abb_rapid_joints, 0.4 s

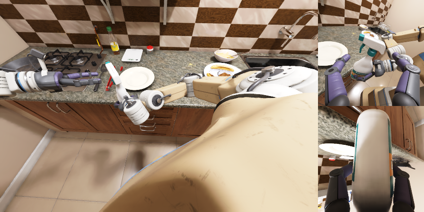R joints 49 27 -76 120 -19 -99 10, 464 -154 114, 82 -12 -56, 14 99 -1, 44, tips 0 -30 146, 0 30 146. L joints 86 5 -72 46 -57 50 154, 461 -86 301, -24 -94 -25, -92 14 37, 105, tips 0 61 146, 0 -61 147. Torso joints 534. Camera 75 -50 554, 43 -39 -81, -67 -74 0
T_ROB_R: MoveAbsJ [48.8,27.2,-76.0,119.6,-18.5,-98.8,10.5], vmax, fine, tool0;
T_ROB_R: g_MoveTo 43.9;
T_ROB_R: Set_thumb [0.0,-30.3,145.5];
T_ROB_R: Set_index [0.0,30.2,146.5];
T_ROB_L: MoveAbsJ [85.9,5.0,-72.1,45.6,-57.0,49.7,154.3], vmax, fine, tool0;
T_ROB_L: g_MoveTo 105.4;
T_ROB_L: Set_thumb [0.0,61.2,146.2];
T_ROB_L: Set_index [0.0,-60.8,146.6];
Set_torso [534.3];

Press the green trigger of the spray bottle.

T_ROB_R: MoveAbsJ [48.2,27.1,-75.2,119.9,-18.2,-98.9,9.5], vmax, fine, tool0;
T_ROB_R: g_MoveTo 29.0;
T_ROB_R: Set_thumb [0.0,-3.7,136.5];
T_ROB_R: Set_index [0.0,-10.0,129.3];
T_ROB_L: MoveAbsJ [82.7,1.1,-70.4,46.4,-54.7,45.3,153.7], vmax, fine, tool0;
T_ROB_L: Set_thumb [0.0,61.4,146.2];
T_ROB_L: Set_index [0.0,-61.3,147.0];
